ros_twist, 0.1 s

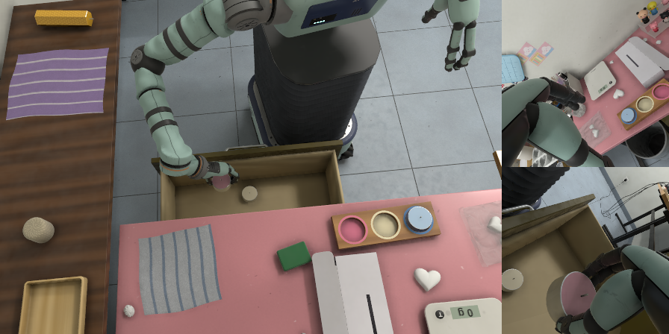R 398 -397 280, 14 -2 -99, 7 100 -1, 48, tips 13 8 105, 18 69 105, 3 68 105. L 467 15 827, 0 0 -100, -100 0 0, 81, tips 13 10 103, 18 -89 104, 3 -90 105. Base. Camera 817 -372 1364, -37 6 -93, 25 97 -4

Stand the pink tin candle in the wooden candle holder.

right_twist: {linear: {x: 0.050, y: 0.121, z: 0.192}, angular: {x: 0.00, y: 0.01, z: -0.30}}
right_gripper: {position: 0.033}
right_thumb: {thumb_x: 0.000, thumb_y: 0.000, thumb_z: 0.000}
right_index: {index_x: 0.000, index_y: 0.000, index_z: 0.000}
right_middle: {middle_x: 0.000, middle_y: 0.000, middle_z: 0.000}
left_twist: {linear: {x: 0.000, y: 0.000, z: 0.000}, angular: {x: 0.00, y: 0.00, z: 0.00}}
left_gripper: {position: 0.081}
left_thumb: {thumb_x: 0.000, thumb_y: 0.000, thumb_z: 0.000}
left_index: {index_x: 0.000, index_y: 0.000, index_z: 0.000}
left_middle: {middle_x: 0.000, middle_y: 0.000, middle_z: 0.000}
cmd_vel: {linear: {x: 0.000, y: 0.000}, angular: {z: 0.00}}
